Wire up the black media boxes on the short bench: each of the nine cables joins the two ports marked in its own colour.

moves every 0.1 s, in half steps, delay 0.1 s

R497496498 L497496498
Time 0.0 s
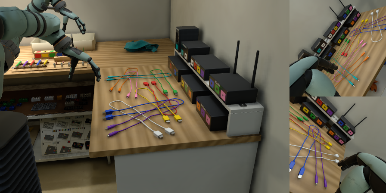C525 R444582470500600500599500490081t513490603i518589604m503590605e407525400 L411566581500600500401500511081t513510603i518411604m503410605e332566601

R497492498 L497490498
R496478500e490478505 L496480500e491474499
R496464500501500498500e480456509 L494466498501500498500e481454500
R492452497499500497500e478448508 L491454499e484444502
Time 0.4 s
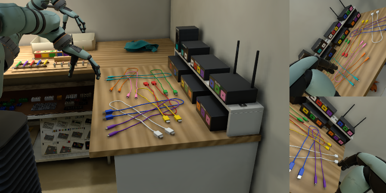C525 R444579470500600500599500490081t513490603i518589604m503590605e406522400 L411563581500600500401500510081t513510603i518411604m503410605e331564601

R492446497e478448508 L491446499499500497500e491440503
R498452499e483452508 L497450498e495444504
R501458498e485454509 L499456497e497446505
R501456498e483452508 L501454498e497446505
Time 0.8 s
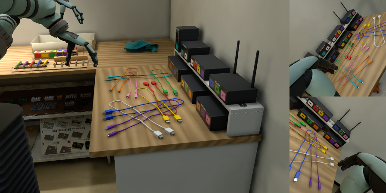C525 R443568471501600500599499490081t513490603i518589604m503590605e401510401 L410552581501600500401501511081t513510603i518411604m503410605e328551601

R499456497e484454506 L499456497e498448503
R497460498e487460506 L498460496e498454503
R497462498e488462507 L497460498e500456504
R499462497e488460507 L498460499e500454504
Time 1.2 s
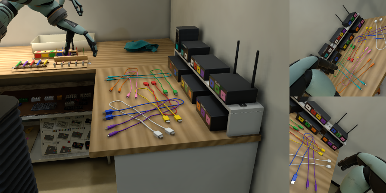C525 R443560471501600500599499490081t513490603i518589604m503590605e397500403 L410544581501600500401501511081t513510603i518411604m503410605e327540602

R499460497e487458509 L499458497e500452504
R498460499e487460509 L499458497500500500500e501452503
R498462499e490462508 L499462497e502458504
R499462497e490462508 L499462497502500501500e502458504
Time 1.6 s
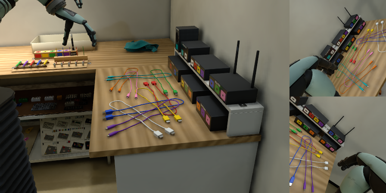C525 R444551471501600499599499490081t513490603i518589604m503590605e394490404 L410535581501600500401501511081t513510603i518411604m503410605e326529603

R499466497502500501500e490462508 L499464497e502458504
R499478497e495470508 L499474497e501468503
Re497484508 L499486497500500500500e502484504
R499498497 Le506502502
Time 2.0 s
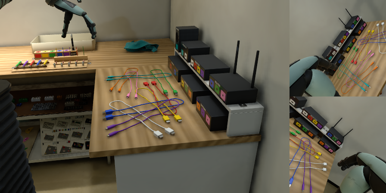C525 R444546470500600500599500490081t513490603i518589604m503590605e392482406 L411529581500600500401500511081t513510603i518411604m503410605e326521604

hold
L499496497
L497494498500500500500
hold
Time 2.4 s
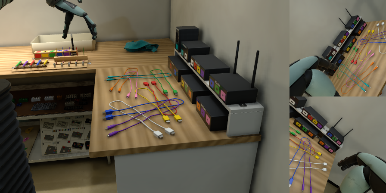C525 R444546470500600500599500490081t513490603i518589604m503590605e392482406 L411530581500600500401500511081t513510603i518411604m503411605e327521604

Lm500503500
L497496498i498500500m500520498
Li496500500m500543483
Li496500500m501546463
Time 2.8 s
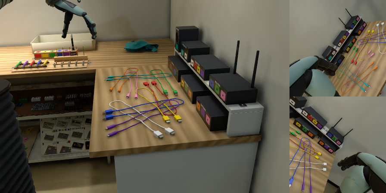C525 R444546470500600500599500490081t513490603i518589604m503590605e392482406 L411529581500600500401500510080t513510603i517411604m503424604e327521604

Li497500500m502529463
Lm501511478
hold
Lm500501495
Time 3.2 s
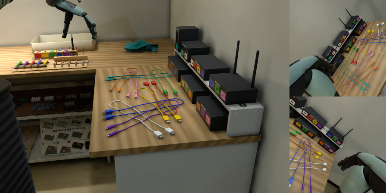C525 R444546470500600500599500490081t513490603i518589604m503590605e392482406 L411529581500600500401500510061t513510603i513411604m505463567e327521604

hold
Rm500497500
Ri498500500m500480498
Ri496500500m501457483
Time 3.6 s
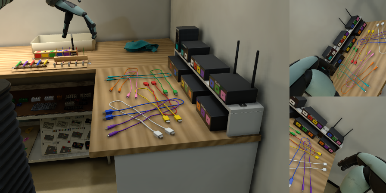C525 R444546470500600500599500490081t513490603i518589604m503587605e392482406 L411529581500600500401500510061t513511603i513411604m505463562e327521604

Ri496500500m502454463
Ri497500500m501471463
Rm501489478
hold
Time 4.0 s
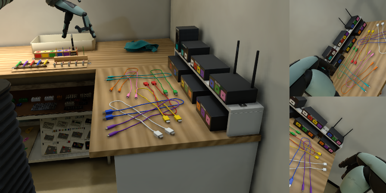C525 R444546470500600500599500490061t513490603i513589604m505538569e392482406 L411529581500600500401500510061t513511603i513411604m505463562e327521604

Rm500499495
hold
B503502501
B510507505
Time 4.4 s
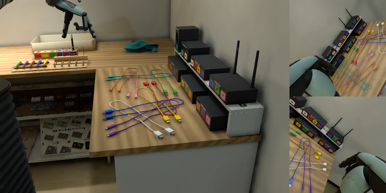C525 R444546470500600500599500490061t513489603i513589604m505537563e392482406 L411529581500600500401500510061t513511603i513411604m505463562e327521604

B519513509
B527518512
B535523515
B541528518
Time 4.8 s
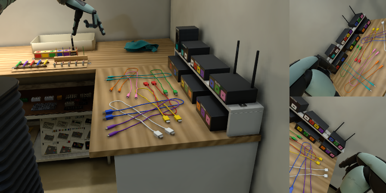C525 R453545479500600500600500493061t513489603i513589604m505537562e401482412 L417529589500600500400500507061t513511603i513411604m505463562e332521608

B546532521
R500496500 B550535523
B553536524
B555538525
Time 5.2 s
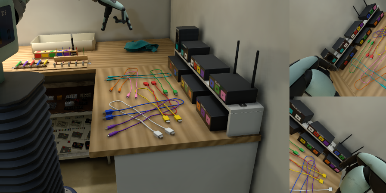C525 R476546501500600500600500500061t513489603i513589604m505537562e426482429 L432529608500600500400500501061t513511603i513411604m505463562e344521621

B555538525
B554537524
B551535523
B548533522
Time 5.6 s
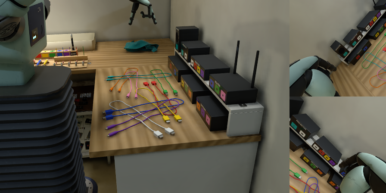C525 R499546527500600500600500507061t513489603i513589604m505537562e454482452 L447530631500600500400500493061t513511603i513411604m505463562e358521636

L493494496 B543530520
B537526517
B530521514
B523515510
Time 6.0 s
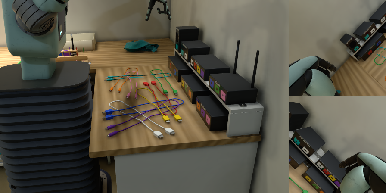C525 R514546548500600500599500513061t513489603i513589604m505537562e475481471 L457530649500600500401500488061t513511603i513411604m505463562e368521650

B515509506
B506504503
hold
hold
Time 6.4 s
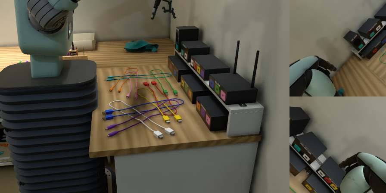C525 R519546554500600500599500515061t513489603i513589604m505537562e483481478 L459530654500600500401500486061t513511603i513411604m505463562e372521655

hold
hold
hold
hold
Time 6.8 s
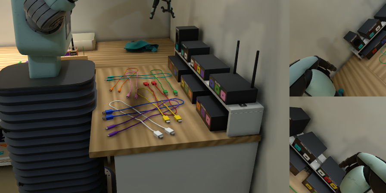C525 R518546554500600500599500515061t513489603i513589604m505537562e483482479 L458529653500600500401500486061t513511603i513411604m505463562e372521655

hold
hold
hold
hold
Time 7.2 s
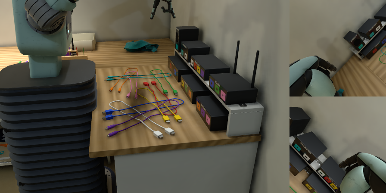C525 R518546554500600500599500515061t513489603i513589604m505537562e483482478 L459529653500600500401500486061t513511603i513411604m505463562e372521655

L500502500500502500500
L502514504503506499500
L506530509506512499500
L510548511507520500500e502534504
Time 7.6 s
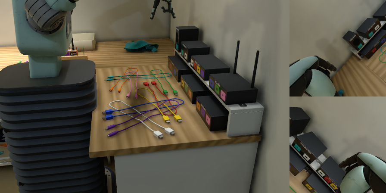C525 R518546554500600500599500515061t513489603i513589604m505537562e483482479 L459532654500600502401500489061t513511603i513411604m505463562e372522655

L514566511510526499500e508548505
L523582508514534497500e511554505
Re502502501 L533598500515542495500e515564503
L542610487516550494500e522572502
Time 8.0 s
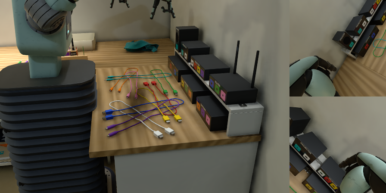C525 R518546554500600500599500515061t513489603i513589604m505537562e483482479 L464549657502599510401501512061t513511603i513411604m505463562e373531656

L549614468520556491500e531574501
L557612449522560488500e537578498
L562604430521564485500e547578494
L561594416519564481500e550570492
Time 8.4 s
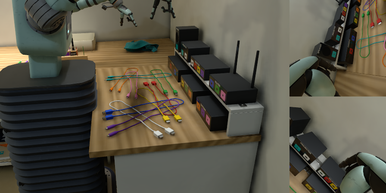C525 R518546554500600500599500515061t513489603i513589604m505537562e483482478 L476574650515597521415502553061t513511603i513411604m505463562e379547656

L558580406519560479500e551558490
L552564405519554479500e550550489
L542548413516548479500e545540489
L529532428512538484500e535532489
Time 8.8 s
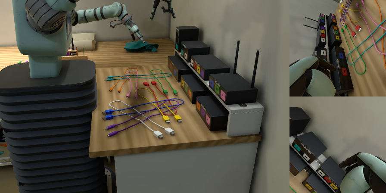C525 R518546554500600500599500515061t513489603i513589604m505537562e483482478 L490591631539589523446501584061t513511603i513411604m505463562e391560654

L516518449508526488500e524522492
L507508471504514493500e512510496
hold
hold
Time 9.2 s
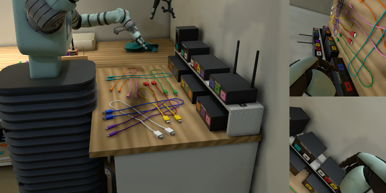C525 R518546554500600500599500515061t513489603i513589604m505537562e483482479 L494596622549585521461499592061t513511603i513411604m505463562e396565653

hold
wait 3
L498494496
L498492496
hold
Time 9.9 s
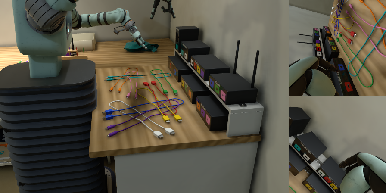C525 R518546554500600500599500515061t513489603i513589604m505537562e483482479 L494595622549585521461500592061t513511603i513411604m505463562e396564653

hold
hold
R496500500502500501500
R486508503505500508500
R473520509511500519500
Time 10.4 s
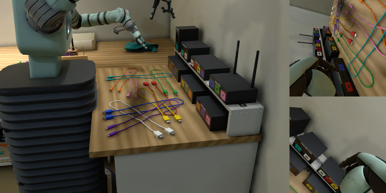C525 R517546555499600501599501515061t513489603i513589604m505537562e483482478 L494595622549585521461500592061t513511603i513411604m505463562e396564653

R459532516520500532500e520530487
R442536524527500543500e525540483
R426534531535500556500e532556476
R412526536542504568500e535568468
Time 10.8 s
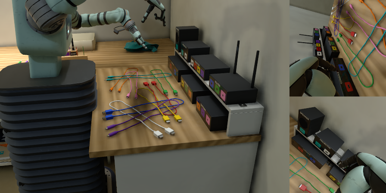C525 R506554560472595516595526516061t513489603i513589604m505537562e487488476 L494595622549585521461500592061t513511603i513411604m505463562e396564653

R407506538549510579500e536582459
R409478539555516588500e534594455
R425450532562522597500e527604446
R449422520565530606500e519618436
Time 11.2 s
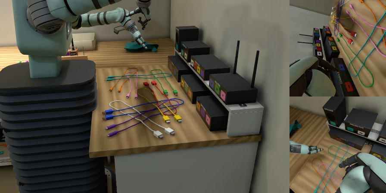C525 R485552569429550549567569527061t513489603i513589604m505537562e494504468 L494595622549585521461500592061t513511603i513411604m505463562e396564653

R487398501566538611500e507624433
R531388477565546618500e493628426
R578394448561552623500e479632422
R620418413557556627500e461634420
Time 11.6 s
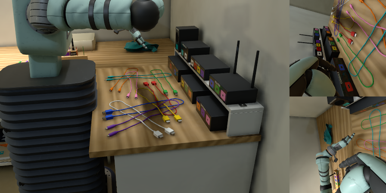C525 R487527569446460574510585552061t513489603i513589604m505537562e496528453 L494595622549585521461500592061t513511603i513411604m505463562e396564653

R649452379553558629500e443628418
R658496350551558628500e427618417
R654546328547556627500
R632588314540552626500 L497496498
